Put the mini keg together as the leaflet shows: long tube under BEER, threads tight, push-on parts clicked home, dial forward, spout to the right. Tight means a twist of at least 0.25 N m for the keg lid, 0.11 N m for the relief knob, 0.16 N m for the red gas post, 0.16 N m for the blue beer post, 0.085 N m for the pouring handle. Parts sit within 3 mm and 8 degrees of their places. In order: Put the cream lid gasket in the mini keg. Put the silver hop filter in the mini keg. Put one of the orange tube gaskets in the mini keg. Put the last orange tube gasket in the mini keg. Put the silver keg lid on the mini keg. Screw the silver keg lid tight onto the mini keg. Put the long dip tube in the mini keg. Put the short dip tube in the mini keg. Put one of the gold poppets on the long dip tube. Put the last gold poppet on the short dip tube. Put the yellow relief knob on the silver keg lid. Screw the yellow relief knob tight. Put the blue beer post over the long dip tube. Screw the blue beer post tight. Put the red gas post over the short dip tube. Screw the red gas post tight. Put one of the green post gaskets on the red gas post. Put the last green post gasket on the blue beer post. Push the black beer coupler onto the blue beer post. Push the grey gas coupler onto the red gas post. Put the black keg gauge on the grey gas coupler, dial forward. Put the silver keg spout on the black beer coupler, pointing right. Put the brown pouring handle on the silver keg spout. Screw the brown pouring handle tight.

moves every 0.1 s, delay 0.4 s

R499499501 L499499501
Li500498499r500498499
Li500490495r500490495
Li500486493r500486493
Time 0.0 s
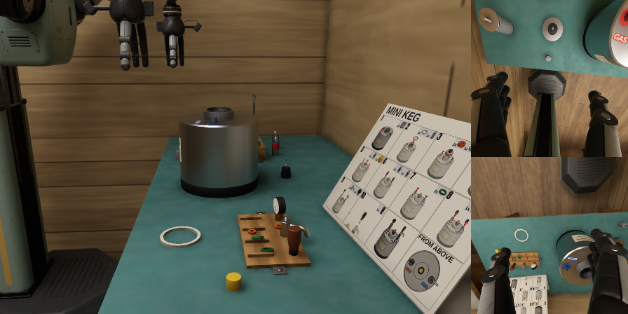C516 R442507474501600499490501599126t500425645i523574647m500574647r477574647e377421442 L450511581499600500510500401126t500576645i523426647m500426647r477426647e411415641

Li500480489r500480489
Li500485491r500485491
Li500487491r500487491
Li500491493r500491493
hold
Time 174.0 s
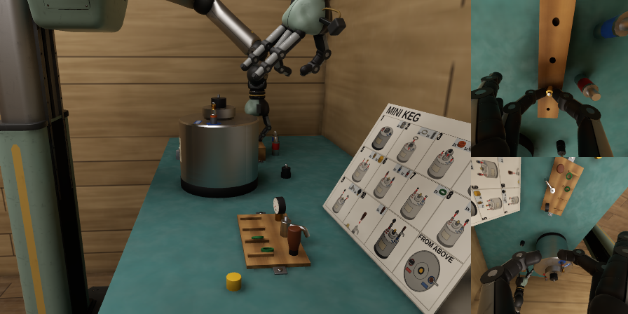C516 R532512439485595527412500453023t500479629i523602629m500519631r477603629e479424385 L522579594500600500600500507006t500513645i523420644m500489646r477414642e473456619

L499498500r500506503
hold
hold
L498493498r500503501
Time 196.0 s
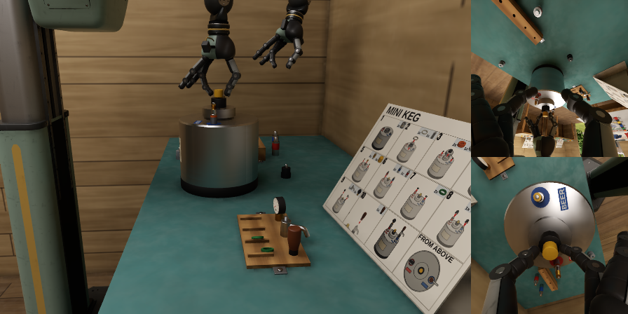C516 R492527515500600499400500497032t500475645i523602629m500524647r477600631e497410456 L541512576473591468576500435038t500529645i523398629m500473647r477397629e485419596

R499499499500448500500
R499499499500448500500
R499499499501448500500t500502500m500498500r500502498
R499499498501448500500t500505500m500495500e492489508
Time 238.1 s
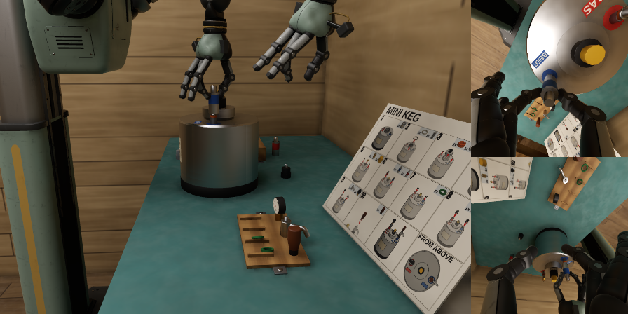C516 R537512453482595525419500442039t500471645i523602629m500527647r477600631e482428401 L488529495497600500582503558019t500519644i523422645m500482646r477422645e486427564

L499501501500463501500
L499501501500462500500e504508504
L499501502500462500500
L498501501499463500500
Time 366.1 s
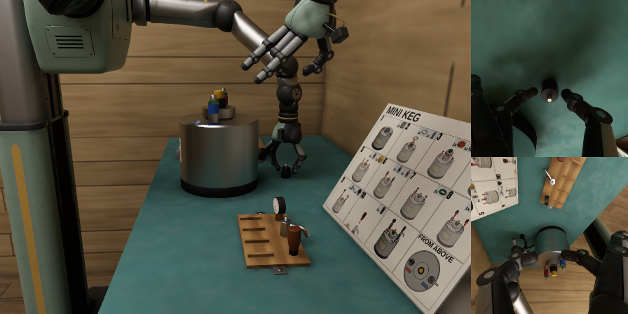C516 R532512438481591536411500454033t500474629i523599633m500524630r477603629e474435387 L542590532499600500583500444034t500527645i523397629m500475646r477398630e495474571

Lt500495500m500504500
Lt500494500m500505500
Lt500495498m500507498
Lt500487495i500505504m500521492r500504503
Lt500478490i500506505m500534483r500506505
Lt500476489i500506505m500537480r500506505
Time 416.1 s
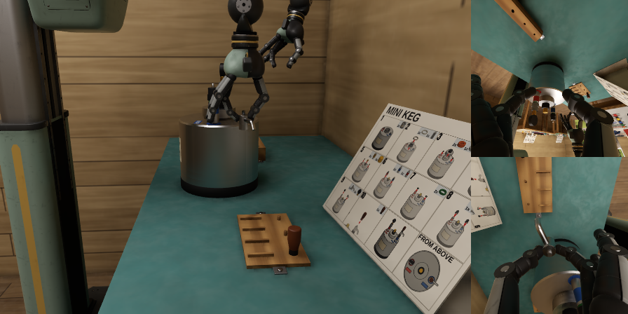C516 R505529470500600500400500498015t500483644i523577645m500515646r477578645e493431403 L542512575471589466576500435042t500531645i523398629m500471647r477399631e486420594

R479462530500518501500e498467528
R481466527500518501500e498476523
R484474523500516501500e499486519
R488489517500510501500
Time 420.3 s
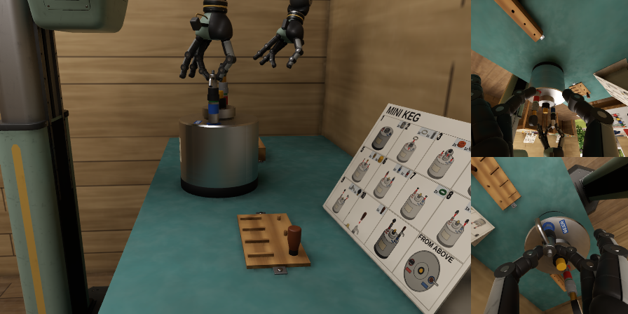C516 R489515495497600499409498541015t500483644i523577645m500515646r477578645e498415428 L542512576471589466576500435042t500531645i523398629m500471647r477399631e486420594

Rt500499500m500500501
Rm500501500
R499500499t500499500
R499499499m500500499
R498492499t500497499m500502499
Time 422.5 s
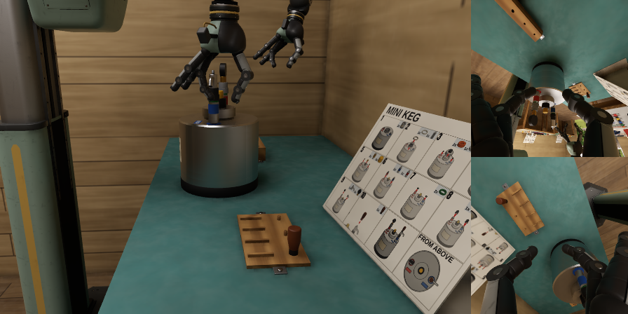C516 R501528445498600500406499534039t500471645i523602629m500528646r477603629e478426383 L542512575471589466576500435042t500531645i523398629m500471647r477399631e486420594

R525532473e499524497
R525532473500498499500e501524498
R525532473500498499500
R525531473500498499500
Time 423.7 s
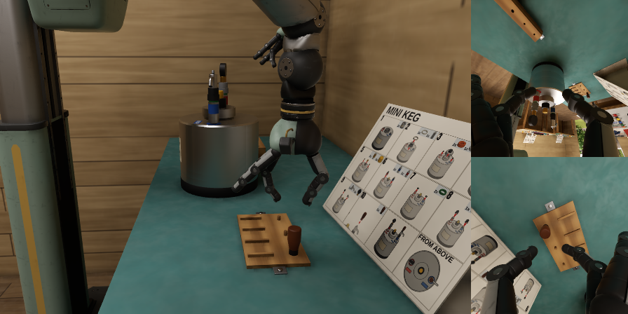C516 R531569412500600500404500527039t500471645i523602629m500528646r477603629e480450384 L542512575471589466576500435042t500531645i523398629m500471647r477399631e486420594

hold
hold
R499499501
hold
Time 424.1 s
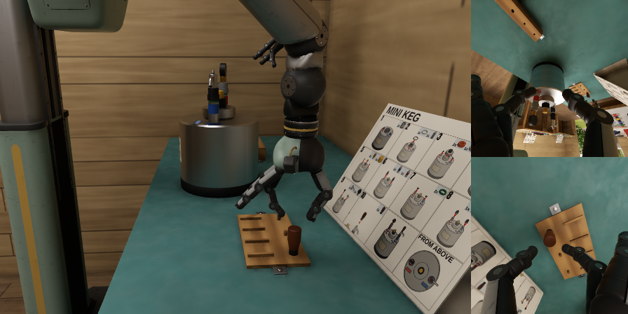C516 R532573412500600500404500527039t500471645i523602629m500528646r477603629e481452385 L542512575471589466576500435042t500531645i523398629m500471647r477399631e486420594

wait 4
R499498501
hold
R499499501
hold
hold
R498503500
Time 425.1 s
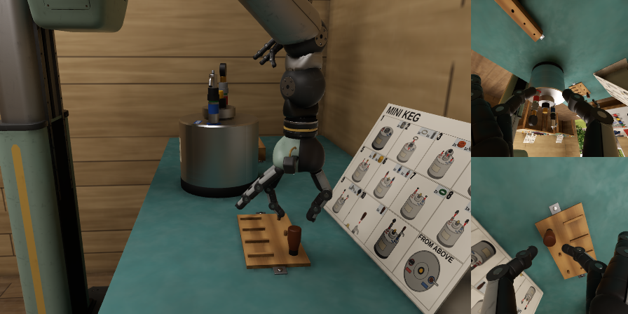C516 R532573412500600500404500527039t500471645i523602629m500528646r477603629e481452385 L542512575471589466576500435042t500531645i523398629m500471647r477399631e486420594

R498509500
R498515500
R499519501
R499516501
R499510500
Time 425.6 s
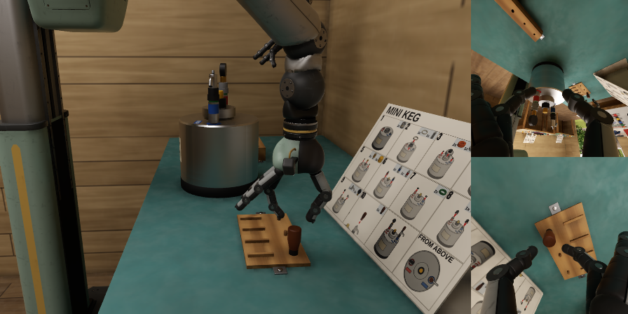C516 R531576412500600500404500527039t500471645i523602629m500528646r477603629e481453386 L541512575471589466576500435042t500531645i523398629m500471647r477399631e486420594

R499505500
hold
hold
Rt500501500m500499500
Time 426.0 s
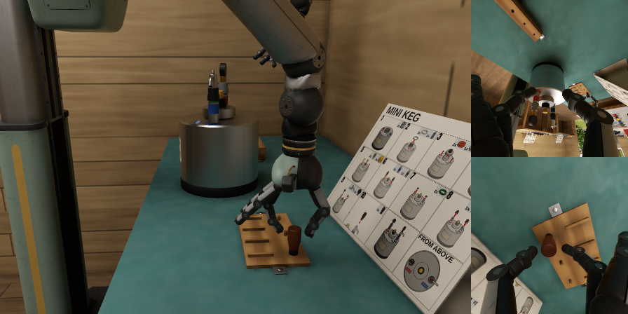C516 R531582412500600500404500527039t500471645i523602629m500528646r477603629e482458388 L542512575471589466576500435042t500531645i523398629m500471647r477399631e486420594

Rt500504500m500496500
hold
Rt500504500m500496500
Rt500504500m500496500
Rt500504500m500496500
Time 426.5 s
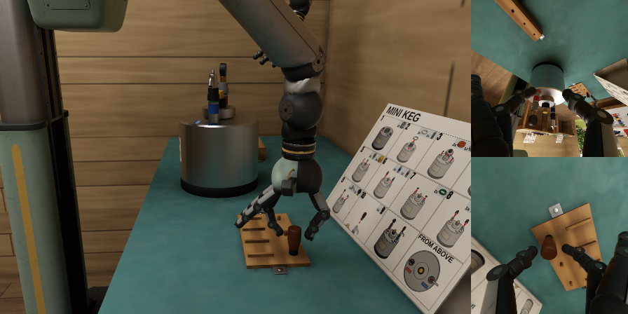C516 R531583412500600500404500527036t500473645i523602629m500526646r477603629e482458388 L542512575471589466576500435042t500531645i523398629m500471647r477399631e486420594

Rt500504500m500496500
Rt500504500m500496500
Rt500504500m500496500
Rt500499500m500499500
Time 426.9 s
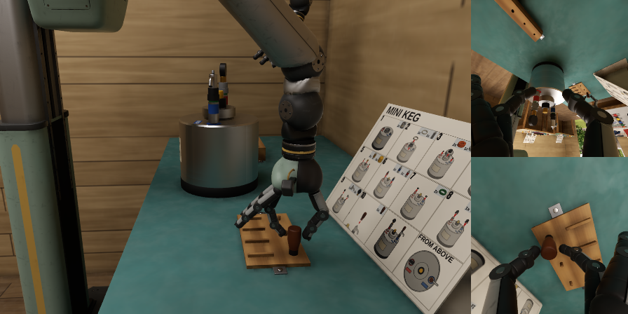C516 R531583412500600500404500527028t500477645i523602629m500522646r477603629e482458388 L542512575471589466576500435042t500531645i523398629m500471647r477399631e486420594

Rt500504498i500498501m500492497r500498502
Rt500510496i500494505m500483493r500494505
Rt500516494i500494505m500477490
Ri500494505m500479491r500494505
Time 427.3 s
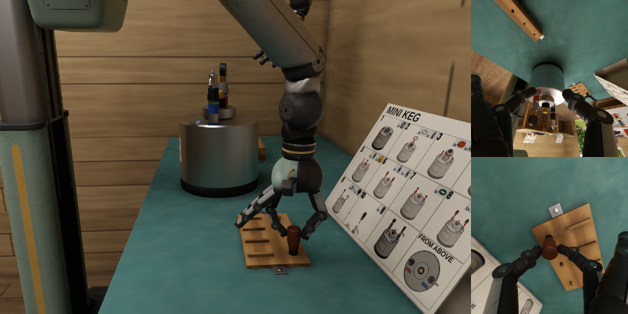C516 R531583412500600500404500527023t500479645i523602629m500520647r477603629e482458388 L542512575471589466576500435042t500531645i523398629m500471647r477399631e486420594

Ri500494505r500494505
Ri500493505r500494505
Ri500493504r500493505
Ri500493504
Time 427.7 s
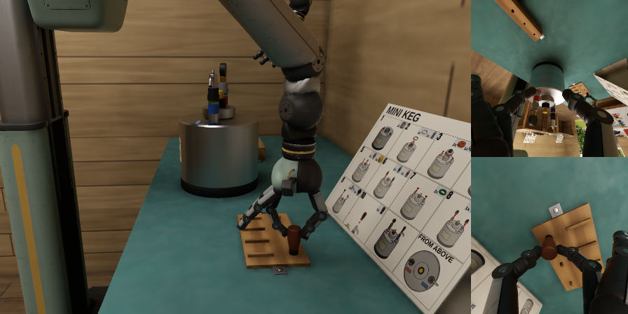C516 R531583412500600500404500527020t500480644i523596635m500517645r477597634e482458388 L542512575471589466576500435042t500531645i523398629m500471647r477399631e486420594

R499498501i500493504
R499493501i500493504r500498501
R499487500i500493504r500497501
R499484500i500494503r500497502e502491499
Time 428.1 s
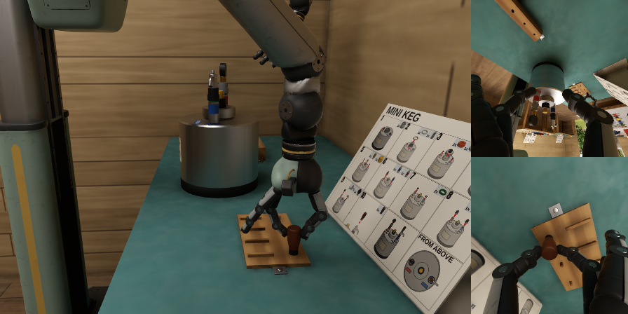C516 R531583412500600500404500527020t500480644i523588640m500517645r477590640e482458388 L542512575471589466576500435042t500531645i523398629m500471647r477399631e486420594

R499485501i500495502r500496502e502490500
R499491500r500495502
Rr500498501
R499499500r500497501
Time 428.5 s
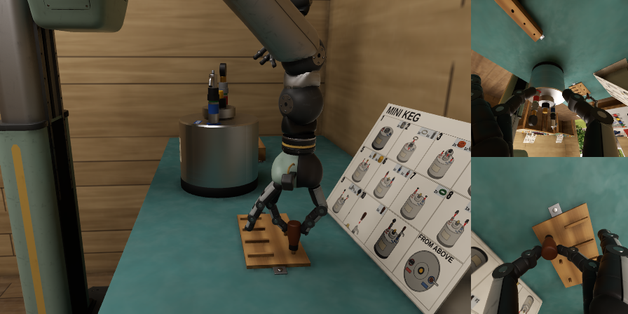C516 R531578412501600500404500527020t500480644i523581644m500517645r477586641e482455387 L542512575471589466576500435042t500531645i523398629m500471647r477399631e486420594

Rr500496502
R499497501
R499492501
R499485501
R497477504
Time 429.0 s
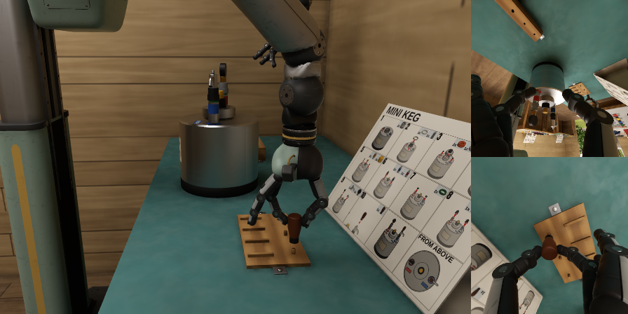C516 R531576412500600500404500527020t500480644i523577645m500517645r477581644e482453386 L542512575471589466576500435042t500531645i523398629m500471647r477399631e486420594

R494472509
R492471514500499501500
R489470520500498501500
R486469527
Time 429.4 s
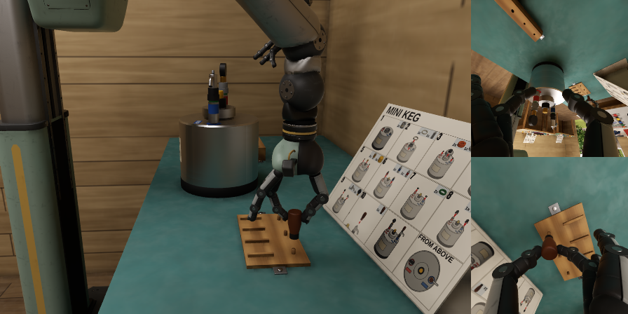C516 R531570413501600500404500527020t500480644i523577645m500517645r477579645e480450384 L542512575471589466576500435042t500531645i523398629m500471647r477399631e486420594

R483468532500498500500
R481467535
R481467535500498501500e507483507
R481467536500497501500
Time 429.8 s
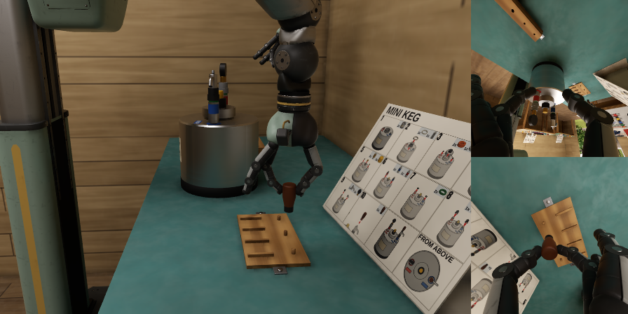C516 R527558421500600500403500525020t500480644i523577645m500517645r477579645e478444382 L542512575471589466576500435042t500531645i523398629m500471647r477399631e486420594

R481467535
R481467534500498501500
R481467535
R482467535500498501500e513481519
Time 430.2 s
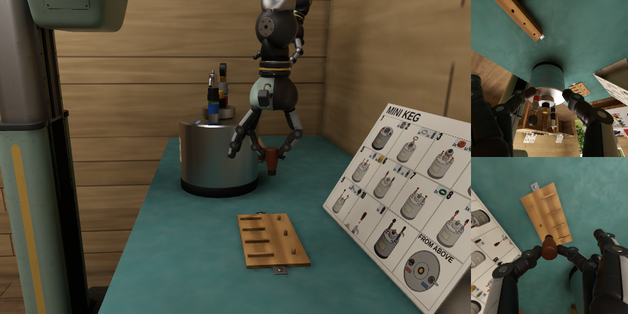C516 R520545435500600500402500522020t500480644i523577645m500517645r477579645e480437384 L541512575471589466576500435042t500531645i523398629m500471647r477399631e486420594

R481467535500498501500e513472523
R481467534500498501500e511469524
R481466534500498501500e509465527
R481467534500498501500e507467526
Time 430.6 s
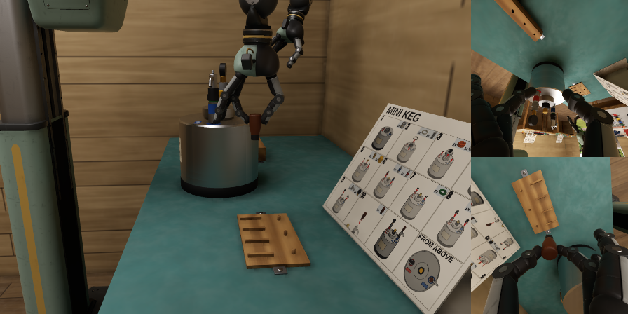C516 R512531450500600500402500519020t500480644i523577645m500517645r477579645e484430389 L542512575471589466576500435042t500531645i523398629m500471647r477399631e486420594

R481467534500498501500
R482467534501497501500
R482467534e500469529
R481467534500498501500e498465532
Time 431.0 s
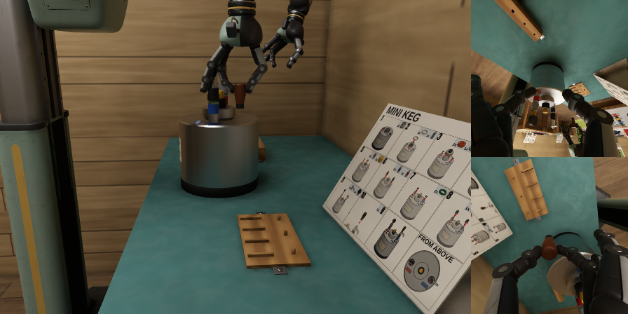C516 R503514467499600500401499516020t500480644i523577645m500517645r477578645e488415401 L542512575471589466576500435042t500531645i523398629m500471647r477399631e486420594

R481468533500498500500e498474530
R484473530500498500500
R487480524500498501500
R491494516
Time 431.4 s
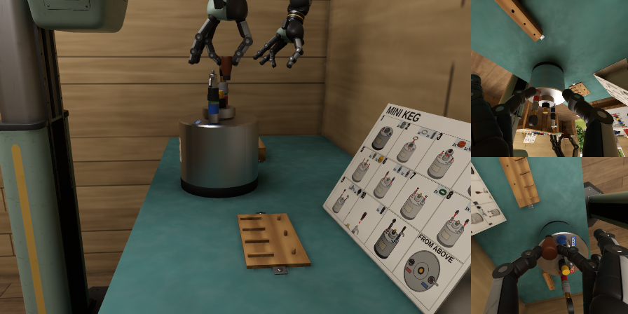C516 R495500482499600500401499513020t500480644i523577645m500517645r477578645e488402413 L542512575471589466576500435042t500531645i523398629m500471647r477399631e486420594

R494506509
R496512503
R498512500
R499507499
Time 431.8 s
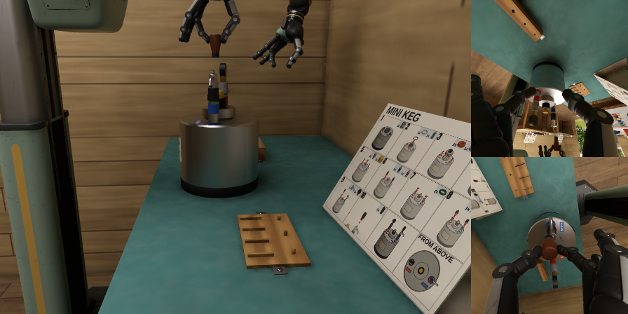C516 R490491493498600500401499510020t500480644i523577645m500517645r477578645e488397423 L541512576471589465576500435042t500531645i523398629m500471647r477399631e486420594

hold
hold
hold
hold
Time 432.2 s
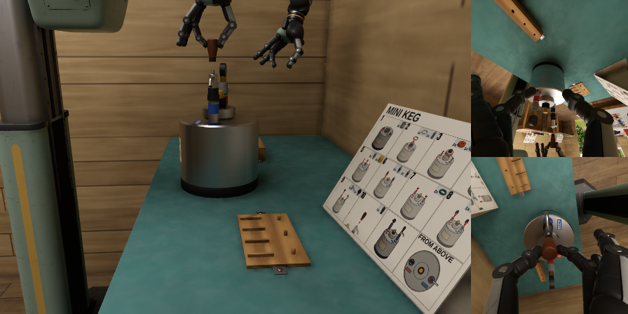C516 R489496495498600500401498510020t500480644i523577645m500517645r477578645e491399425 L542512575471589466576500435042t500531645i523398629m500471647r477399631e486420594

hold
hold
R499500499
R499500498
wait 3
R499503500501500499500
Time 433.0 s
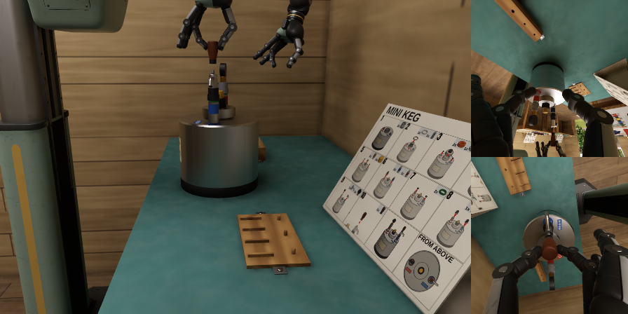C516 R489497494498600500401498510020t500480644i523577645m500517645r477578645e491400424 L542512576471589466576500435042t500531645i523398629m500471647r477399631e486420594

R499506500
R499507500
R499507500
R499507500
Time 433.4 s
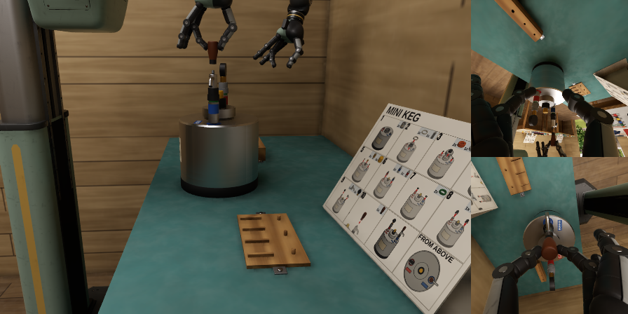C516 R489497494499600501401498510020t500480644i523577645m500517645r477578645e491400424 L541512576471589466576500435042t500531645i523398629m500471647r477399631e486420594

R499505499
R498502499
hold
hold
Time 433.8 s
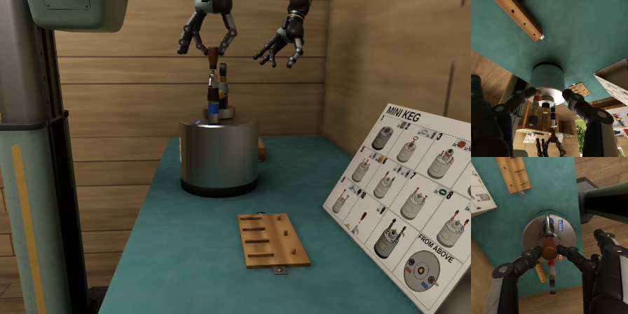C516 R489501495499600501401499510020t500480644i523577645m500517645r477578645e492402425 L542512576471589466576500435042t500531645i523398629m500471647r477399631e486420594

hold
R499502499
R499504499500503500500
R499503500499522499500e502502503
R499502499498542499500
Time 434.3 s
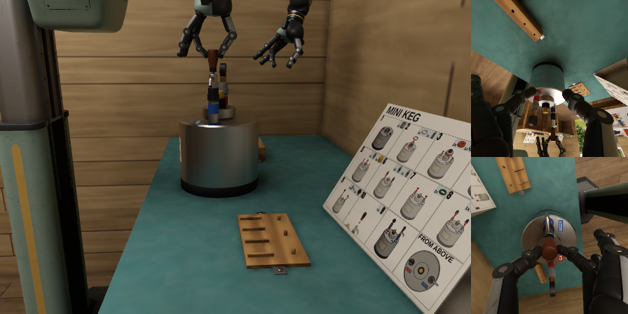C516 R489501495499600501401499510020t500480644i523577645m500517645r477578645e492403425 L541512575471589466576500435042t500531645i523398629m500471647r477399631e486420594

R499501499499551499500
R500502499499553500500e503505501
R500502499499553500500
R499501499500552500500
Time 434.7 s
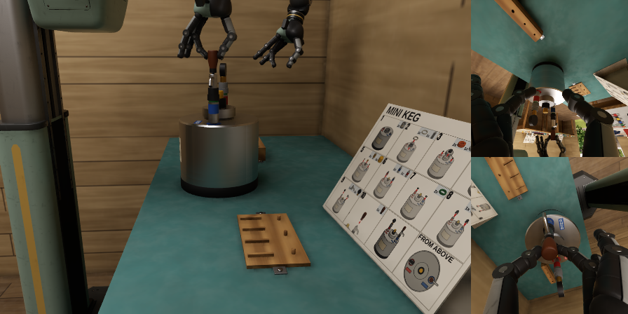C516 R489502495500600500409500541019t500481644i523577645m500518645r477578645e493403426 L541512576471589466576500435042t500531645i523398629m500471647r477399631e486420594

R499501499500553500500e500501499
R500502499500553500500e497493502
R499502499500553500500
R499501499500553500500t500515494m500480492r500499500
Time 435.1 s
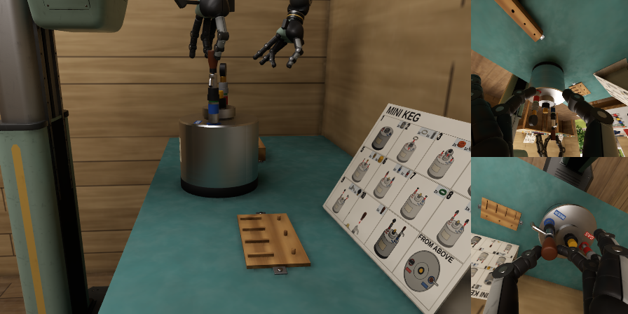C516 R489502495500600500475500597019t500481644i523577645m500517645r477578645e494406425 L541512576471589466576500435042t500531645i523398629m500471647r477399631e487420594

R500502499499553501500e504508500
R500502500499549501500t500511496m500485495
R499501500500531500500t500504499m500495499r500501500
Rt500500499m500501500
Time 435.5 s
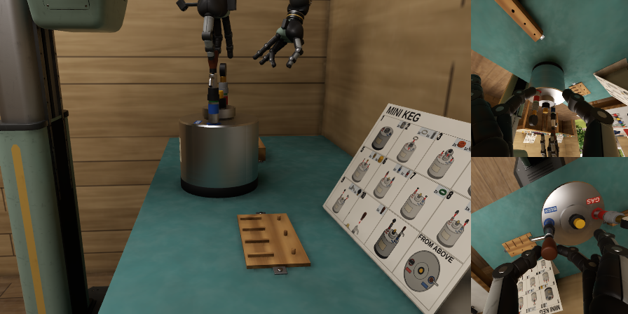C516 R489502494501600500552499586019t500481644i523577645m500517645r477578645e494405425 L541512575471589466576500435042t500531645i523398629m500471647r477399631e487420594

R499502500500502500500t500499500
R499502500500501500500m500501500
Rm500501500
R499499500500496500500t500499500m500502500
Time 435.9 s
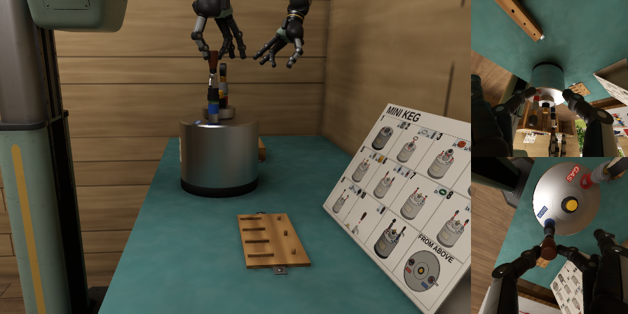C516 R489502494500600500579500561022t500479644i523577645m500518645r477579645e494407425 L541512575471589466576500435042t500531645i523398629m500471647r477399631e487420594

R499499500500478500500t500499500
R499499500501458499500t500499500e497494502
R499499500501450499500t500499500
R498499499501448500500
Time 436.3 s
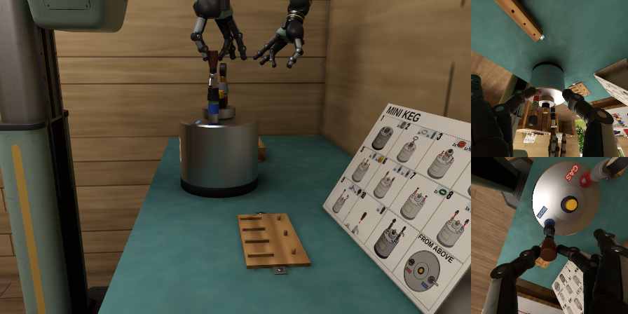C516 R489503494500600500578500562024t500478644i523577645m500520645r477579645e495407425 L542512575471589466576500435042t500531645i523398629m500471647r477399631e486420594

R498499499500448500500e498495502
R498499499500447500500i500505498m500501500r500504498
R498500500500448500500t500499500i500515492m500502500r500513493e498494503
R498500499501449500500i500517491m500502501r500514492
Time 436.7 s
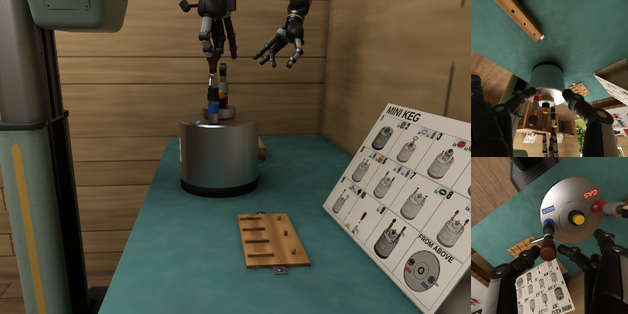C516 R489503495500600500509500600027t500476644i523577645m500521645r477579645e494405426 L541512576471589466576500435042t500531645i523398629m500471647r477399631e486420594

R499499499501448500500i500516490m500502501r500513491e497494501
R499499499501447500500i500512491r500510493
R499499499500448499500i500506495r500510492
R498499499500448499500e497493503
